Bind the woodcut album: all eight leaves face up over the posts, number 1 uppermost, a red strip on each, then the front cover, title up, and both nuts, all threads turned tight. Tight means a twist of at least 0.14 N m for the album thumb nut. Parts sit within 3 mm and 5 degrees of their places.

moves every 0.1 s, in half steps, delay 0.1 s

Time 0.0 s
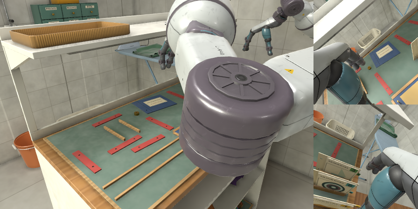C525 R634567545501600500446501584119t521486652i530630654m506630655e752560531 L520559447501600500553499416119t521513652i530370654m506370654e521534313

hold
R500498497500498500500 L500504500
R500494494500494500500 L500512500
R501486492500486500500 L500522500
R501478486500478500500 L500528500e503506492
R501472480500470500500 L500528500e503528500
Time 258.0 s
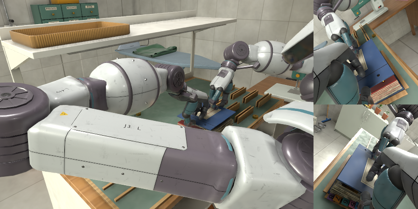C525 R565608463492599492428489432015t524533634i526582635m509554593e695577493 L537608437508599508428511431014t524467633i526418635m509446593e441545329

R496502495 L503500503
R496504495498498501500 L503504503
R495510494 L503508503498500501500
R495514494498500501500t501510497 L503510503
R496516495498500501500 L503512503500500503500
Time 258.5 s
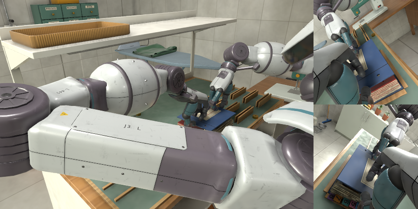C525 R565610463492599491428488431015t524532634i526582635m509554593e695578493 L537610437508599507428510431014t524467633i526418635m509446593e441546330

R496516495 L503514503
R496516495 L503512503498500501500
R496514495 L503512503
R496512495 L503512503
R496510495 L504510502
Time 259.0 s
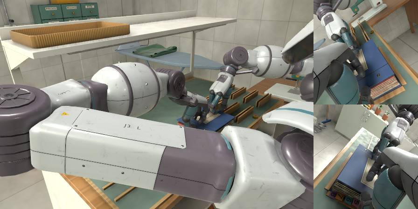C525 R565614463491599490428487432015t524532634i526582635m509554593e696580493 L537613437507600506428509431014t524466633i526418635m509446593e441547331

R496508495 L503506503
Li500499500
R497502497 L504500505
Li500499501
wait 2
L501500504
R499500498 L500498503
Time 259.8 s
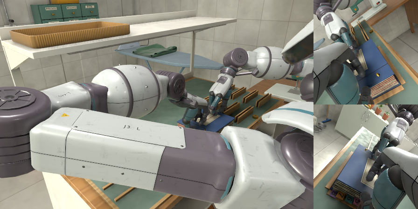C525 R565615463491599491428487432015t524533634i526582635m509554593e696580493 L537615436507600506428509431014t524466633i526418635m509446593e441548331

R501496502t501509497 L497494500i499500501
R504490502 L496488495
R505480503 L496478495e502490490
R504470505t500506498 L496468495t500494498e504484489
R504464505t500501500e498482501 L495464497t500501501
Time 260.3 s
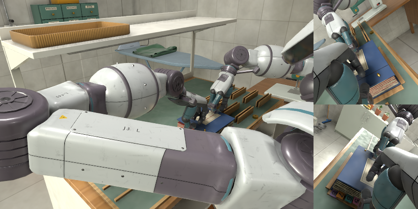C525 R566611464491599490428487431007t525541632i526582635m509554593e697579493 L536611435507600506428509431005t525457630i525417636m509446593e441546328

R504466505t499495501e500482500 L495464497t499507503i500500499e501500489
R503474503t499494501e500486500 L497474497t499508502e498512494
R501484502t500495501 L499486498e496516498
L498492501t500503501
R500498500
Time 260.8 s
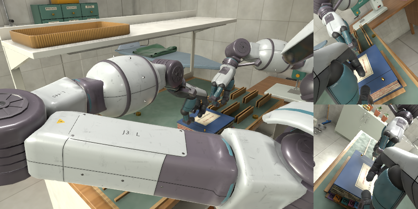C525 R567605464491599490428487431012t524535633i526582635m509554593e697576493 L535605435507600506428509431012t524465633i526418635m509446593e441547327

Rt500499500
Lt500501500
B499501500
B494502500
B483503500
B469505501
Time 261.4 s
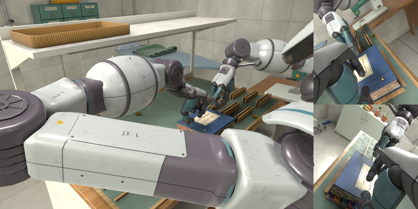C525 R567606463491599490428487431013t524534633i526582635m509554593e697576492 L535605434507600506428509431014t524466633i526417635m509446593e441548326

B457507501
B448509501
B441510500
B437511501
B436511501
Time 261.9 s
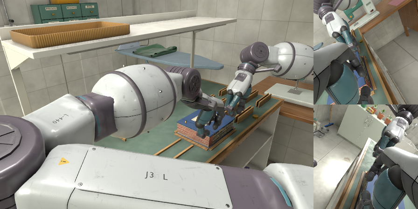C525 R578606436491599490429487431013t524534633i526582635m509554593e708576464 L547605406507600506428509431014t524466633i526417635m509446593e452548297

B438510501
B441510500
B448509501
B457507501
B468505501
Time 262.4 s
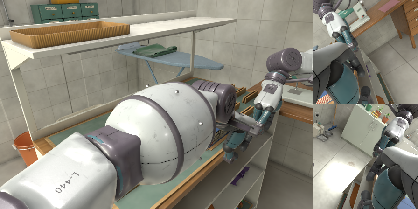C525 R589605407491599491429487431013t524534633i526582635m509554593e719576437 L558604377506600507428509431014t524466633i526417635m509446593e464548269

B480504500
hold
hold
hold
hold
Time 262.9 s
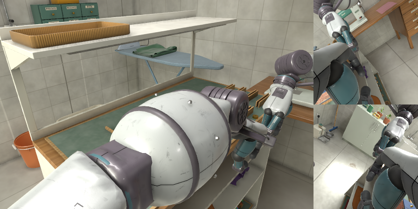C525 R591606403491599490429487431013t524534633i526582635m509554593e721576432 L560605374507600506428509431014t524466633i526417635m509446593e466548264

hold
hold
hold
hold
hold
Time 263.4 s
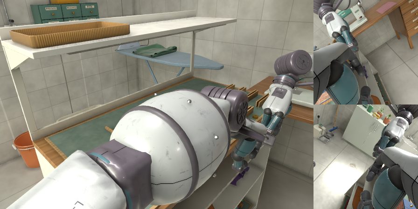C525 R591605403491599490429487431013t524534633i526582635m509554593e721576432 L560605373507600506428509431014t524466633i526417635m509446593e466548264

hold
hold
L494500502
L488500508500498500500
L481500514
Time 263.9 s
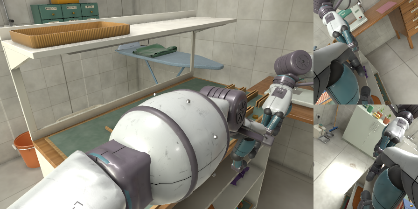C525 R591605403491599490429487431013t524534633i526582635m509554593e721576432 L559605374507600506429509430014t524466633i526417635m509446593e466548264

L476498515498496501500
L478498514
L485500510
hold
hold
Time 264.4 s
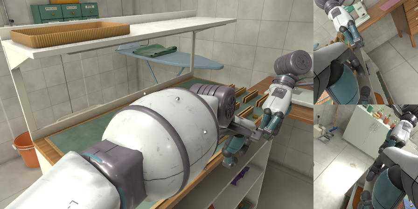C525 R591605403491599490429487431013t524534633i526582635m509554593e721576432 L554604377506600506430508429014t524466633i526417635m509446593e466549265

L500500500
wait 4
L501500502
hold
hold
hold
Lt500501502i500499503m500500501
Lt501507509i500489512m499499514
Lt501522519i502472519m498488538
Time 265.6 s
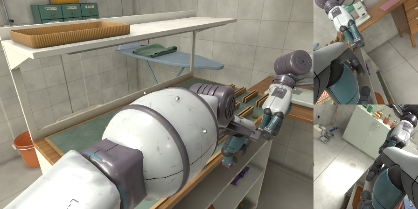C525 R591605403491599490429487431013t524534633i526582635m509554593e721576432 L555604377506600506430508429014t524466633i526417636m509446593e466549265

Lt501535518i503460515m499453556
Lt498536510i506466506m501428546
Lt498526501i507482499m502436523
Lt497513499i505494499m502468503
Lt498507498m501488499
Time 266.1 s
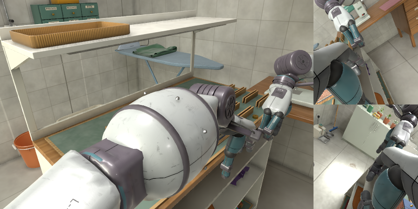C525 R591605403491599490429487431013t524534633i526582635m509554593e721576432 L555604377506600506430508429115t523509653i532372654m508376655e466549265

Lt499503499
hold
hold
hold
R502500511500502500500 L505500509t500493502i500506501m500504500
R504498526500506500500 L513500521t500490502i500509501m500507500
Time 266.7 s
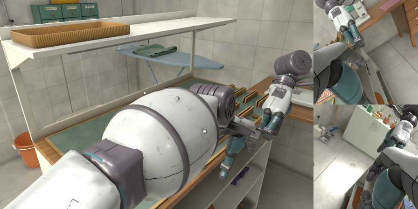C525 R591605403491599490429487431013t524534633i526582635m509554593e721576432 L555604377506600506430508429119t522514652i533371654m509370654e466549265

R507498550502512499500 L526502541t500487501i500511500m500510500e508480557
R509498571500518497500 L536502559498500501500t500489500i501510500m500511500e512472580
R512496590500522497500 L545502575i501510500m500511500e517470599
R514496602500524497500 L551502583498500501500i500510500m500511500e524472609
R516496606502526496500 L554504586t500513498i500511500m500511500e531472611
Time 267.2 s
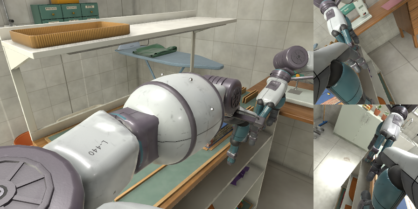C525 R593605420492599492419489442013t524534633i526582635m509554593e724576430 L563605391505600504430507429090t522497654i534388655m509385654e468544281

R514496604503526497500 L554504589501502502500i500511500m500511500
R514494604503526497500 L552502587501502502500t500510499i500511500m500511500
R513494606503526497500 L552502587i500511500m500511500e543486601
R514496607503526497500 L552502587501500502500i500511500m500512500e547486597
R514496604503526497500e494488502 L552502587500500503500i500512500m500512500e550490594
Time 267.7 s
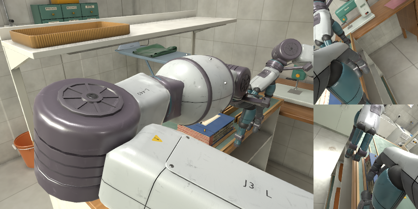C525 R597603449493600494408492463013t524534633i526582635m509554593e727575429 L577606415504600503429505430086t522510653i534405655m509402654e477539310

R514496604503526497500e491488505 L552502587i500505500m500510500e552494590
R513492606503526497500e487488506 L552502587i500505500m500504500e555500587
R513496606505526496500 L551504586501500502500t500497501i500501500m501500500e557504583
R511494607505526496500 L552502587501502502500t500488502i499506499m500503499e561506582
R513496606503526497500 L552504587t500497500i500501500m500501500e563508578
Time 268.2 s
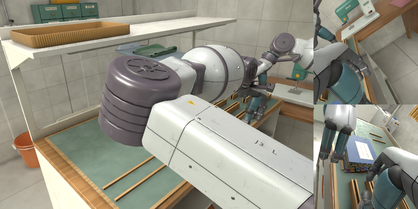C525 R601602477495600497401495485013t524534633i526582635m509554593e724572431 L591607438502600502429503430075t522509653i534414655m509412654e492538335

R513494606503526497500 L552502587501500502500t500497499m500502500
R513496606505526496500 L551502588500500503500t500498499
R513496606505526496500 L551502588t500492500e573518572
R511496604503526497500 L549506587t500490500e575520567
R511496604503526497500e454486517 L548506583501500502500t500489500e577520560
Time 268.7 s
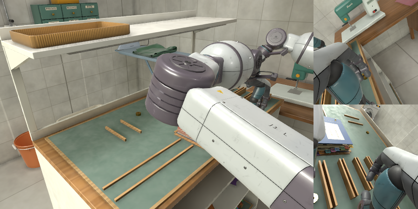C525 R606601508498600498401498511013t524534633i526582635m509554593e713570435 L606607463501600500428501431062t522497653i534415655m509414654e514543359

R511496594503524495500e454482514 L543514571t500489500e569522551
R507494581505520496500e458480513 L534520558501500502500t499489500e555520542
R505498557503514497500 L517532535t499488500e532526528
R502498536504510499500 L507536517t500488500e515522514
R499496514 L501528507t500488500e502516506
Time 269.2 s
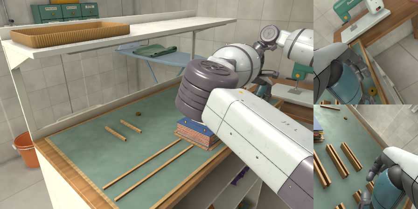C525 R608601526500600499403500526013t524534633i526582635m509554593e704567438 L614613476500600499428499431046t521482653i534415655m509414654e527548368

R500498503 L500520500t500494500e500510503
L500510500t500494500e497506500
R498496501500500500500 Lt500494499i500503499m500503499e502496499
Re497500500 Lt501482496i499508498m499508498
Lt500498500i500499500m500500501
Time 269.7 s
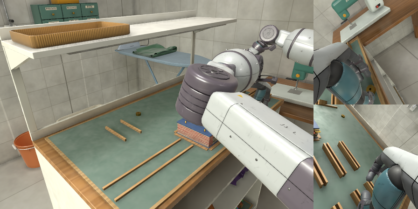C525 R608600527500600500404500527013t524534633i526582635m509554593e703567438 L614616476500600500428500431033t522470653i534417654m509416654e527551369

Lm500497501
hold
hold
L500504500
L498508501
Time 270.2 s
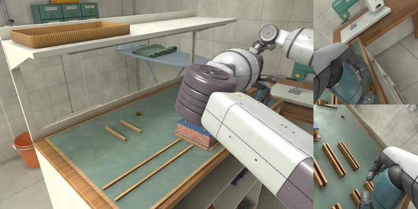C525 R608600527500600500404500527013t524534633i526582635m509554593e703567438 L614617476500600500428500431034t521469653i534415655m509415654e527551369

L497514503
L495518504
L495520504e501504502
L497518503
L500516500
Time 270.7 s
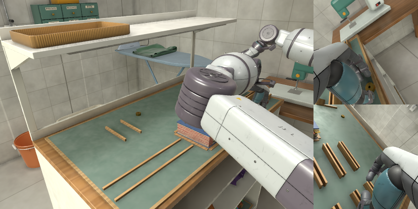C525 R608600527500600500404500527013t524534633i526582635m509554593e703567438 L613621477500600500428500431034t521469653i534415655m509415654e527553369

L500514500
L500510500
L500506500
hold
hold
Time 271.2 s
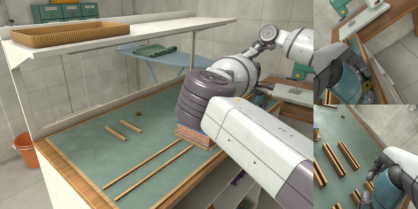C525 R608600527500600500404500527013t524534633i526582635m509554593e703567438 L613623477500600500428500431034t521469653i534415655m509415654e527554370

Lt500497500i500501500m500502500
Lt500494500i500505500m500505500
L500502500t500491500i500508500m500508500
Lt500489500i500511500m500510500
Lt500498500i500501500m500501500
Lt501493498i499503499m500503499
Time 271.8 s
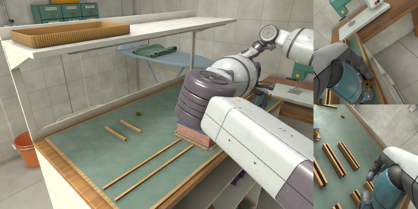C525 R608600527500600500404500527013t524534633i526582635m509554593e703567438 L613623477500600500428500431017t521461654i534423655m509424655e527554370

Lt501490497i499504498m500503498
Lt501488496m500505498
Lt501490497i499506498
hold
Lm499504499
Li499505499
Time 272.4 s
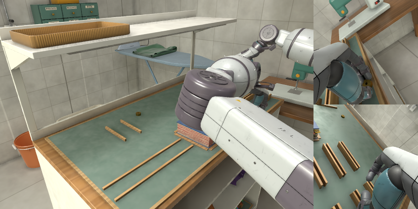C525 R608600527500600500404500527013t524534633i526582635m509554593e703567438 L613624477500600500428500431014t521458652i533423654m509424654e527554370

hold
hold
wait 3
L500498500
L500492500
L500480500
